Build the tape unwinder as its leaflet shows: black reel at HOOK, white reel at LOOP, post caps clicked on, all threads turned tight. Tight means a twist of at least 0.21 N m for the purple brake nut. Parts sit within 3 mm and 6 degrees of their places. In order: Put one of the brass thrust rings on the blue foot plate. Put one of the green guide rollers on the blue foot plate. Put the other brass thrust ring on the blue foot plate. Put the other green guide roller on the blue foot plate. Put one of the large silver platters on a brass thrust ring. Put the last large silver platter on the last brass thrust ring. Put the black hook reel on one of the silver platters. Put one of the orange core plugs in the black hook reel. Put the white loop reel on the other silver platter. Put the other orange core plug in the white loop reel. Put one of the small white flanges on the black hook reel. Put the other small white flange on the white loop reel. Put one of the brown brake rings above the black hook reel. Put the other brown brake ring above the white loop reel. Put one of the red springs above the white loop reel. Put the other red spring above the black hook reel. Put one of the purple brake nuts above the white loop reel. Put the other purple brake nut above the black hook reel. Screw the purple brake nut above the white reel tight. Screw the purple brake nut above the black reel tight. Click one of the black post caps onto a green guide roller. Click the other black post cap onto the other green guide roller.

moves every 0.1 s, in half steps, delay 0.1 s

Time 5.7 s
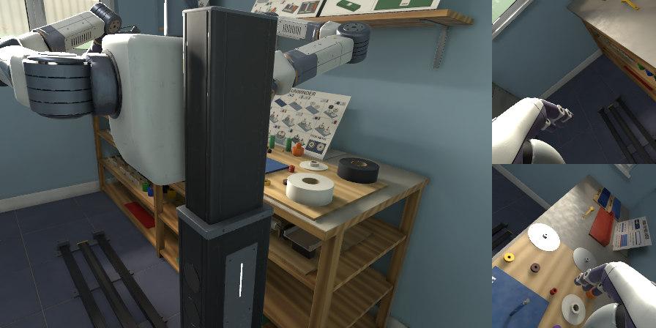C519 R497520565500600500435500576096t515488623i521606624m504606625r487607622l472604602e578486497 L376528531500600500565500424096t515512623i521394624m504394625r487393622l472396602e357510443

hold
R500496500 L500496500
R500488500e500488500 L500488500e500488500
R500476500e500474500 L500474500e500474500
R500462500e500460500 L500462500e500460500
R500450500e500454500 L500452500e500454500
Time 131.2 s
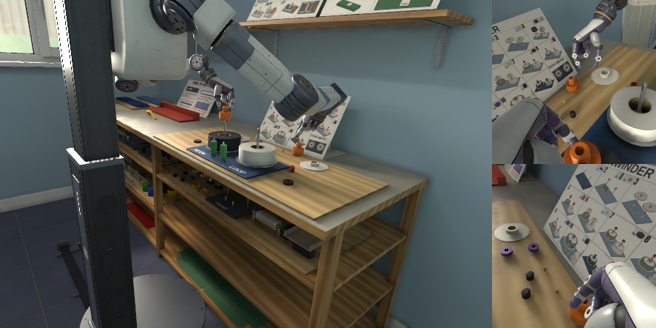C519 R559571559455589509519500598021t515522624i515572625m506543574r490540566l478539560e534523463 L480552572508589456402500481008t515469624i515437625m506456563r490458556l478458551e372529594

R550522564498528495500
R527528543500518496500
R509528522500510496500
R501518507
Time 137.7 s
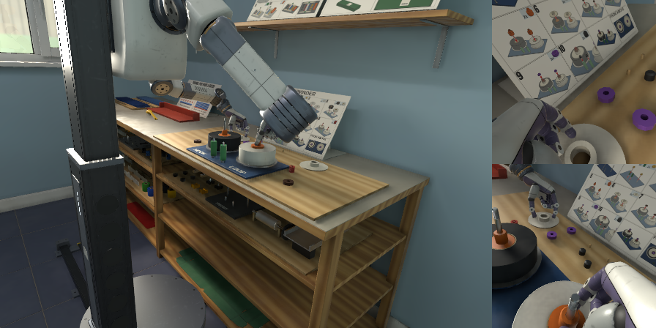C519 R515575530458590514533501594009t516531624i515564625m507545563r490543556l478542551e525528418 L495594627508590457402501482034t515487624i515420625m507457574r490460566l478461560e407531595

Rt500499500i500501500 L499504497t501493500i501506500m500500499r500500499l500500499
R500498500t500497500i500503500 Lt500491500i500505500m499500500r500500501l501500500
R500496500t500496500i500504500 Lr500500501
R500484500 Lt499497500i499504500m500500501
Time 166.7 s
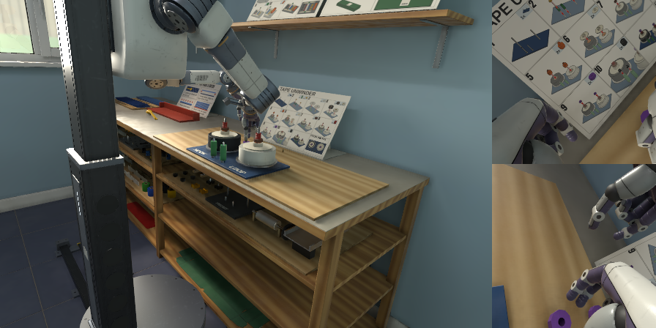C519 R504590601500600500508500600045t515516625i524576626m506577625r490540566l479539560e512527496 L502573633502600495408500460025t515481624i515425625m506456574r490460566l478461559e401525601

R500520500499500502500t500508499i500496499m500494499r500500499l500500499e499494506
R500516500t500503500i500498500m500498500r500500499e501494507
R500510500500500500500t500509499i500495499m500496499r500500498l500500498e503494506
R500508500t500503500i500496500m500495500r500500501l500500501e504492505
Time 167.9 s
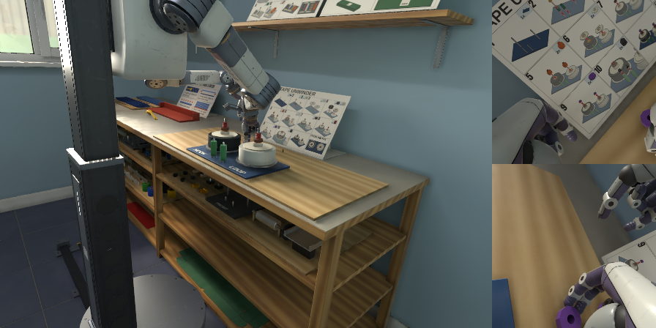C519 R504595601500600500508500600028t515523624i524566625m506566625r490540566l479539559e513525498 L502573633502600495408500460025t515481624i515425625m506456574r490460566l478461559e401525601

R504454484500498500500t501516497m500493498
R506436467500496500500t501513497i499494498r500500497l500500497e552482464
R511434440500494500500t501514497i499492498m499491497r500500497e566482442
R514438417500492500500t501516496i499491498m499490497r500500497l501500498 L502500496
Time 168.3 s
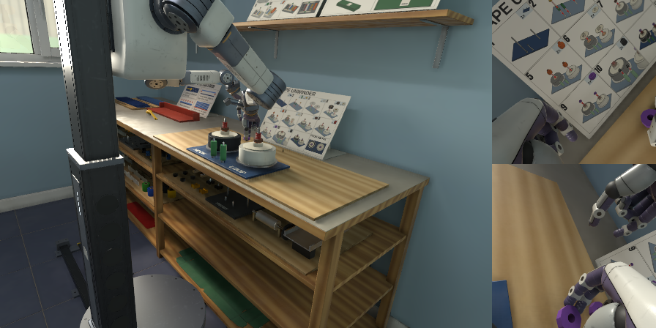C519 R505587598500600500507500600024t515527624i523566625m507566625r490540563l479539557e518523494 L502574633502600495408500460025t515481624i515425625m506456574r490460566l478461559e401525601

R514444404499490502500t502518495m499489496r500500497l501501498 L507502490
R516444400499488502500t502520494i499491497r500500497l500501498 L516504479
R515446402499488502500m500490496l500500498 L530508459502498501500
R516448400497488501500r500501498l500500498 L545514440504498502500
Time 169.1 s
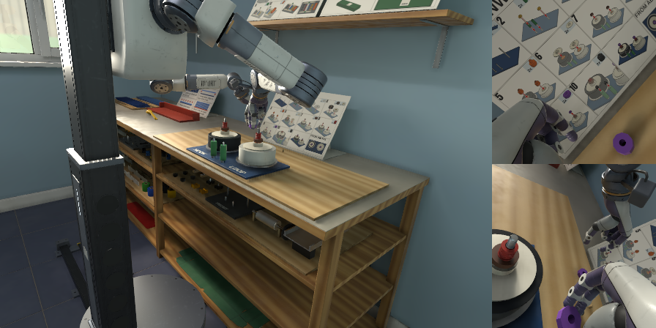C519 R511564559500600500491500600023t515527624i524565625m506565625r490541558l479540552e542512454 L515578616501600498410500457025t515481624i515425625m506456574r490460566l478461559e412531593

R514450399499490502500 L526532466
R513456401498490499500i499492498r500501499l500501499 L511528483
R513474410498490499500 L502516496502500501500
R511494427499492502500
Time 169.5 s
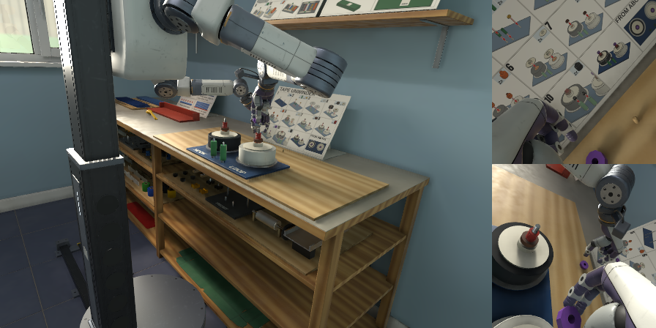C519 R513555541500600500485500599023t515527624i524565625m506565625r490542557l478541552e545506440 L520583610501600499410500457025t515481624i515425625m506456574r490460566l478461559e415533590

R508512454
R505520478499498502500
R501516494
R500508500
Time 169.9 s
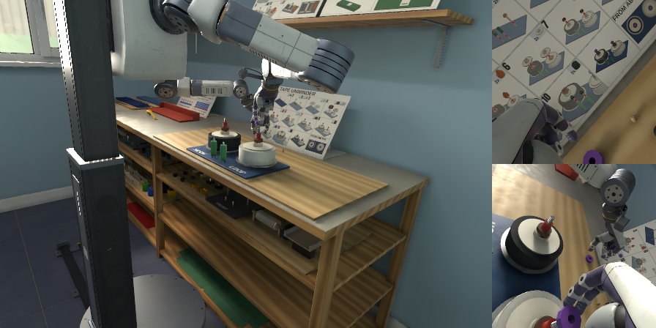C519 R515556531500600500481500598023t515527624i524565625m506565625r490542556l478542551e544503428 L520584610500600500410500457025t515481624i515425625m506456574r490460566l478461559e415533590

L499500502
hold
hold
Lt500501501i500499501m500500501
Lt500508501i501491501m499499510
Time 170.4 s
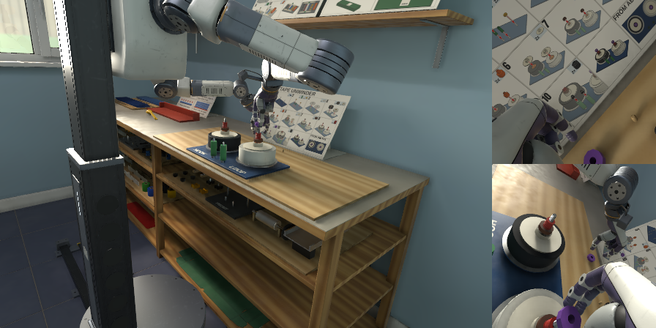C519 R515557531500600500481500598023t515527624i524565625m506565625r490542556l478542551e544503429 L520584610500600500410500457025t515481624i515425625m506456574r490460566l479461559e415533590

Lt500518502i501481501m498487534
Lt500526499i504476499m499457547
Lt500522497i506481497m499443536
Li507489497m502458514
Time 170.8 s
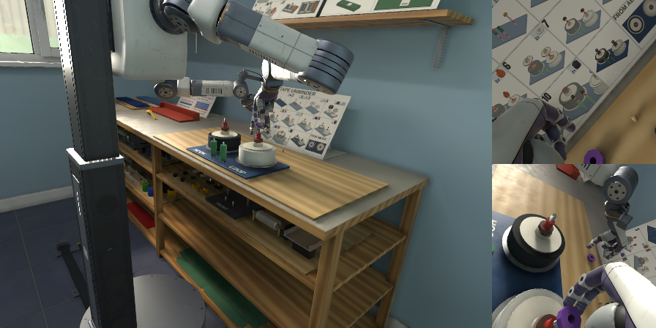C519 R515557531500600500481500598023t515527624i524565625m506565625r490542556l478542551e544503429 L520584610500600500410500457073t515504625i518402626m504429620r490460566l478461559e415533590

Lm502476501
hold
Li500499500
hold
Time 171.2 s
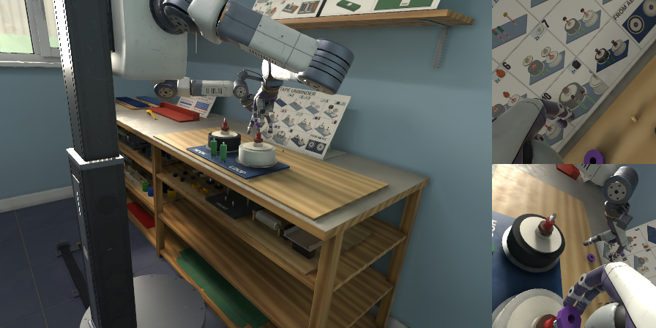C519 R515557531500600500481500598023t515527624i524565625m506565625r490542556l478542551e544503429 L520584610500600500410500457096t515512623i524394624m506394625r490460566l478461559e415533590

hold
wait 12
R500500500501500498500 L500502500t500485501i500515501m500511500
R500502500503500495500 L500504500t500484501i500516501m500512500
R498502499504500493500 L500508500t500486500i500513500m500512500
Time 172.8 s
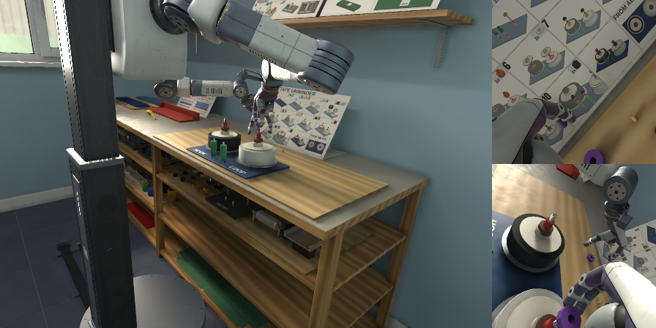C519 R515557531501600500481500598023t515527624i524565625m506565625r490542556l478542551e544503429 L520584610500600500410500457086t515503624i523404625m506400625r490460566l479461559e415533590

R498502499502500492500 L500510500t500488500i500512500m500512500
R500506500 L500516500t500485500i500513500m500512500
R500512500 L502520501t500492500i500512500m500512500
R500516500 L501524503t500495500i500505500m500511500
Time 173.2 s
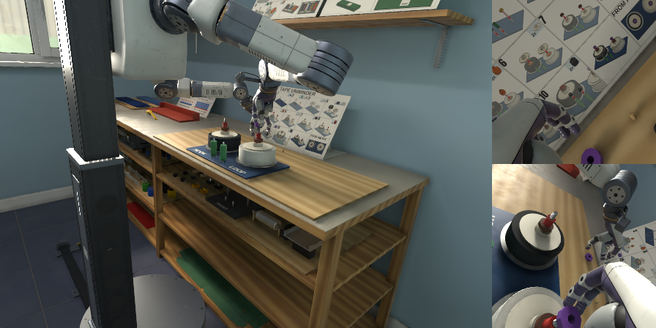C519 R515558531505600501481500598023t515527624i524565625m506565625r490542556l478542551e544504428 L520586610500600500410500457053t515486624i523420625m506416625r490460566l478461559e415534589

R500516500 L499526502t500497500i500503500m500505500
R500512500 L500526500m500504500
L501526498t501500500m500501500
L500522500t501493499i500505500m500505499r500500498l500500499
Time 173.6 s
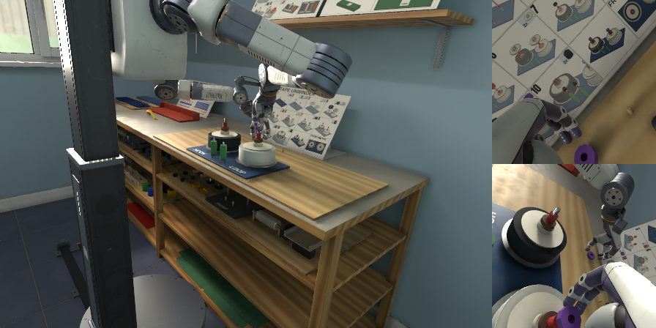C519 R515561531505600501481500598023t515527624i524565625m506565625r490542556l478542551e543505428 L520591611500600500410500457043t515482624i523425625m506424625r490460566l478461559e416535588

L498518499t500496500i500502500m500502500r500500499l501500500
L500512500t500489499i500505500m500505499r500500498l501500498
L500506500t500497500i500505500m500505500r500500501l500500501
L500504500t500501500i500501500m500500501
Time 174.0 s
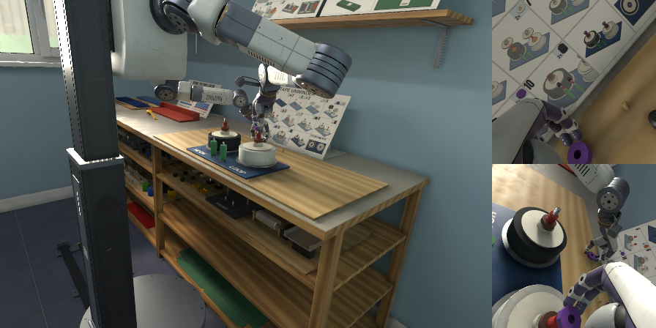C519 R515561531505600501481500598023t515527624i524565625m506565625r490542556l478542551e543505428 L520595610500600500410500457030t515474624i523429625m506429625r490460564l479461558e416536587

Lt500495499i500503499m500503499r500499500l500500501
L500502500t501485497i499507499m500507498r500500497l500500497
Lt502480495i499510498m500510497r500500497l501500497
Lt501487496i499507498m500507498r500500497
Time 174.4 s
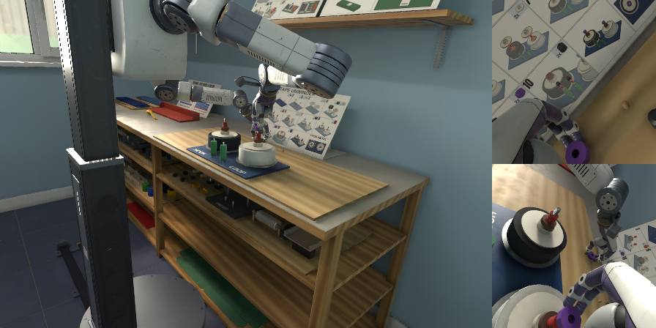C519 R515561531505600501481500598023t515527624i524565625m506565625r490542556l478542551e543505428 L520595610500600500410500457023t515471623i523433625m506432624r490460563l479461557e417536587

L500498500t501485496i499509498m500508498r500500497l501499498
L500490500l500500498
L500474500t501484496m500509498r500500497l500500498
L494450495t501483495i499509498l500500498e485488519
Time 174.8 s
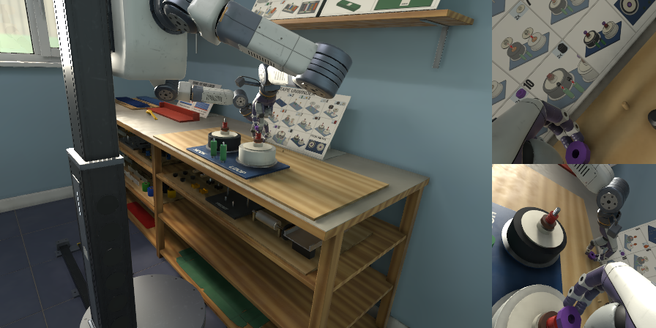C519 R515561531505600501481500598023t515527624i524565625m506565625r490542556l478542551e543505428 L520593610500600500410500457023t515471624i523433625m506432625r490460560l479460555e416535587

L483430485m499509497r500499497l500499498
L467420467t501482494l500499498
L453420451i499509497l500499498
L443424441r499499499
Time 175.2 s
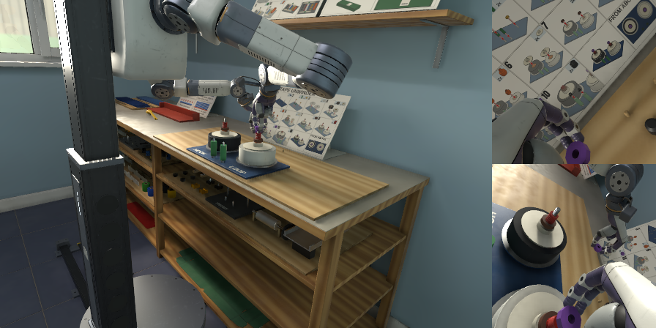C519 R515561531505600501481500598023t515527624i524565625m506565625r490542556l478542551e543505428 L514579605501600500410501457023t515471624i524434625m506433625r490459557l478459552e409534591

L437430438
L435438435
L432444431r500499499l500499499
L429448427
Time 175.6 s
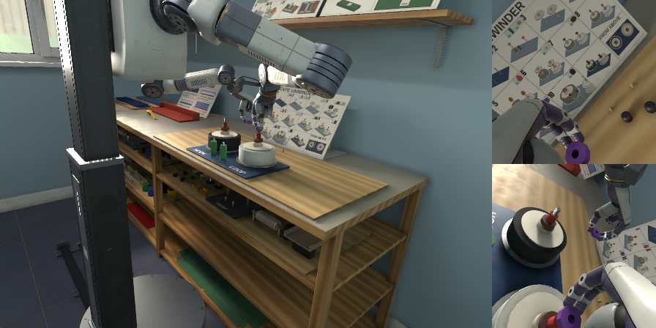C519 R515561531505600501481500598023t515527624i524565625m506565625r490542556l478542551e543505428 L503567594501600501410501457023t515471624i524434625m506432625r490458557l478459551e401534593

L428450427e457496505
L428450427
L430452430
L437472438
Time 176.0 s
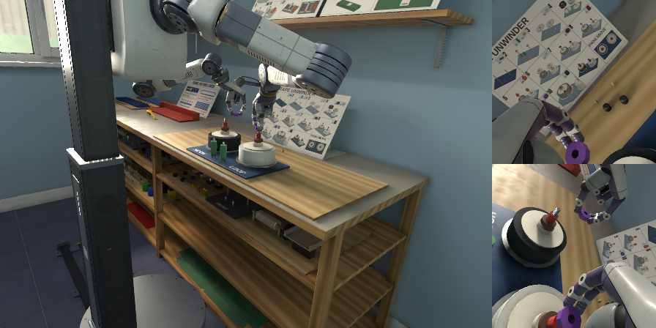C519 R515561531505600501481500598023t515527624i524565625m506565625r490542556l478542551e543505428 L487556578501600501410501457022t515471624i524434625m505432625r490458556l478458551e390534593

L450492449
L467512467
L486518484
L497514496
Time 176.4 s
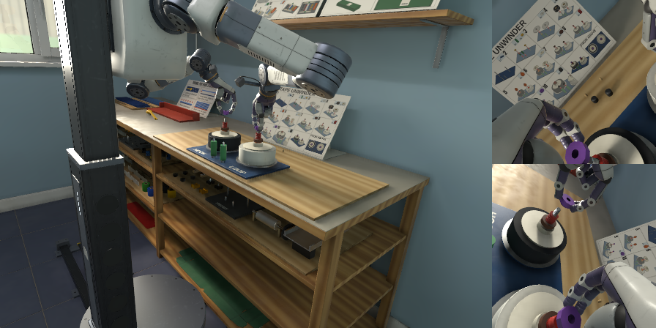C519 R515561531505600501481500598023t515527624i524565625m506565625r490542556l478542551e543505428 L480556571501600500410501457022t515471624i524434625m506432625r490458556l478458551e385535591

L501508498
hold
hold
hold
R500504500 L499502497503500499500
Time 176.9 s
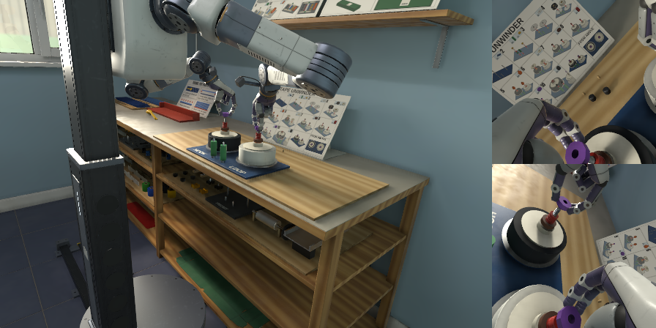C519 R515561531505600501481500598023t515527624i524565625m506565625r490542556l478542551e543505428 L480557571500600500410500457022t515471624i524434625m506432625r490458556l478458551e385536591

R500510500500508500500 L497504496504500497500m500510496r500499500
R497510501500544500500t501517495i498493498m500491496r500501500e471560496 L498508495504500497500
R499504502500588500500t501515496i498494499m500492497e452596506 L499510497
R500504500500616500500t501514496i499495499m500493497 L500514500
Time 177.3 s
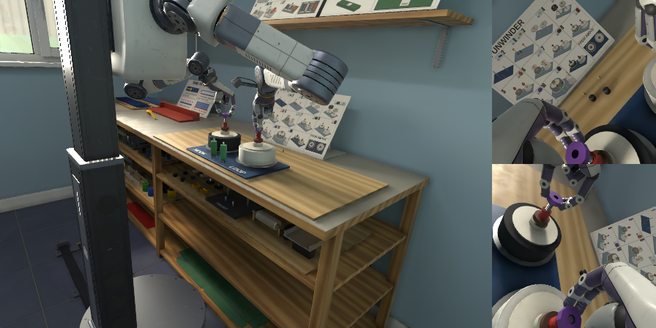C519 R514562531505600500508500600023t514527624i523565625m506566625r490543556l478542551e538515428 L480558570501600502410502457022t515471624i524434625m506433625r490457556l478458551e384536590

R502504501500616500500t502510497i499496499m500494498 L499518502
R502502501501578498500t501503499i500498499m500498499
R502500501500536500500t500499500i500501500m500501500
R501500498498508499500t500497500i500503500m500503500
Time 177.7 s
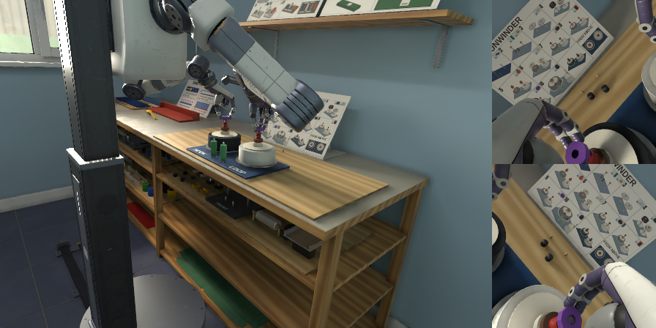C519 R514562531504600498558499582025t514526624i523565625m507566625r490543556l478542551e532526435 L480561570501600502410502457022t515471624i524434625m506433625r490457556l478458551e383537590

R501500498498494499500t500496500i500505500m500505500
R501502498500458500500t501496500i500506500m500506500r500498503l501498502
R501502498500420504500m500504500r500499503l500499503
R504500497502396505500r500498506l501498506
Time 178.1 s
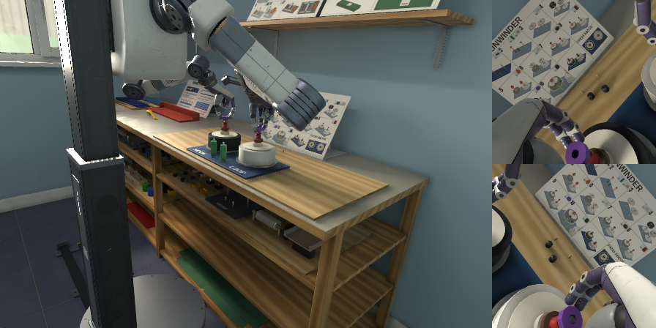C519 R514562531504600498537501593036t514521624i523572625m507573625r490541558l478541553e535522431 L480561570502600502410502457022t515471624i524434625m506433625r490457556l478458551e383536590

R501498498501392507500r500500504l500499504
R503498499502398505500r500500502l500500502e541422494
R504496502502402505500r500500502l500500502
R504496502502406505500l501499503
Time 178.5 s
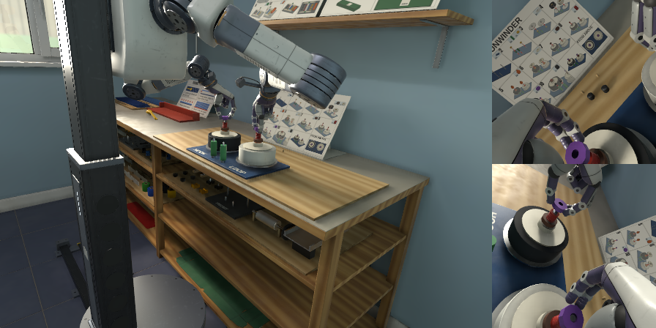C519 R515562530502600499476501597037t515521624i523573625m507573625r490541562l478540557e540511428 L480561570501600502410502457022t515471624i524434625m506433625r490457556l478458551e383537590

R501498503500402504500r500500502
R501498503501398503500r500500502
R499498502499392502500
R499498502499390502500r500499501
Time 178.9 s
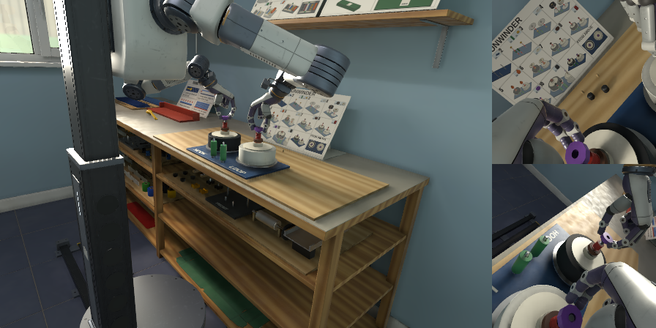C519 R515562531500600500415500553037t515521624i523573625m507573625r490541565l479539560e545506440 L480560570501600502410502457022t515471624i524434625m506433625r490457556l478458551e383537590

R499500502499388502500
R499500502500388500500t500504500i500496500m500496500
R499500502500388500500
R499500502498388499500i500496500m500496500e489484600
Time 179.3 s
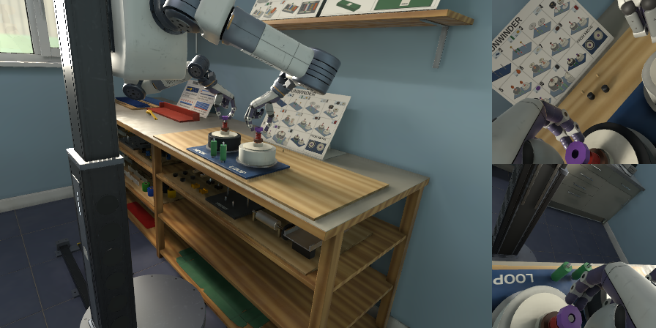C519 R515562531500600501401500490033t515523624i523571625m507571625r490540566l479539560e545507455 L480561570501600502410502457022t515471624i524434625m506433625r490457556l478458551e383537590

R499498502498388499500t500503500i500496500m500496500e488472597
R500498500498420499500t500503500m500496500e495462570
R500500500498500499500t500503500i500497500
R504500497499576497500t500504499
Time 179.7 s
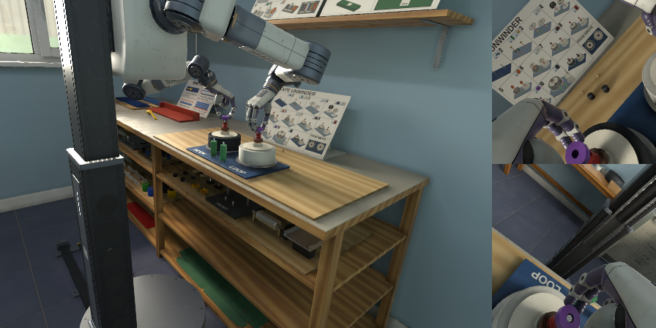C519 R514562531499600500425499434026t515526624i524568625m507566625r490540566l479539560e543502472 L480561570502600502410502457022t515471624i524434625m506433625r490457556l478458551e383536590

R505502496498614499500t501511497i499493498m500495498r500501498l500501498
R504500497500622500500t503519494i499491497m499492496r500500497l501500497
R501500498500624500500i499490497m499491496r500500497l501500497 L500500500
R499500497500624500500t505519495i499489497m499490497r500500497l501500497e504502383
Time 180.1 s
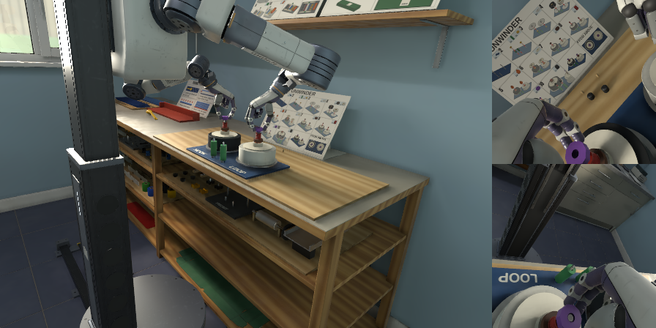C519 R515562531500600500401500512022t513528623i524566625m506565624r490540563l479539557e545505452 L480561570501600502410502457022t516471624i524434625m506433625r490457556l478458551e383536590

R499500497500624500500i498489497r500500497
R499500497502620501500m500491497r500500497l500500498
R497500496502614501500t504517495i498490497m500492497r500500497l500500498
R496500498502608501500t503515496i499491498m500493498l500500498e476528433
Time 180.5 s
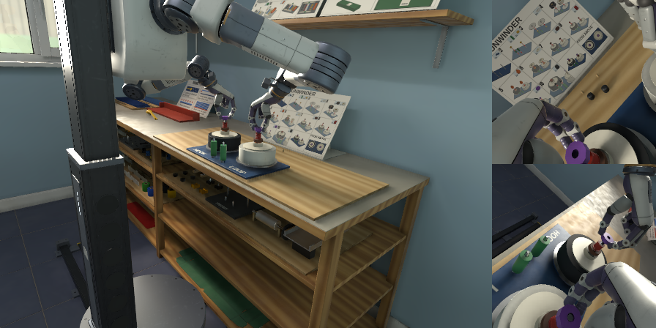C519 R515562531500600499440501580022t514528624i524566625m506565625r491540559l479539554e545504434 L480561570501600502410502457022t516471624i524434625m506433625r490457556l478458551e383537590

R495500497502604501500t503514496m500494498r500501498l500501498e455570447
R494500499502606501500t503513497i499492498e435606464
R496500500501610498500t502506499i499496499m500497499e429612488
R496500500501616498500t501500500i500501500m500499500r500499501l500499501
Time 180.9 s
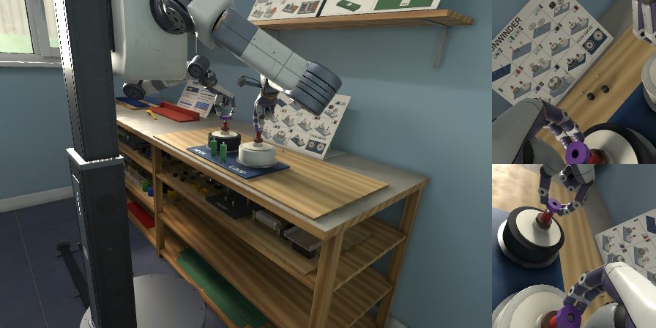C519 R515562531499600500506500600023t513527624i524566625m506565625r491541558l479540552e535520427 L480561570501600502410502457022t516471624i524434625m506433625r490457556l478458551e383537590

R497500501501566498500t501498500i500503500m500502500
R497500501500480500500t501496500i500504500m500504500
R500500500500414500500t502495500i500505500m500506500r500500502l500500502
R503500499502394501500t502495500m500506500l501499502e548426489
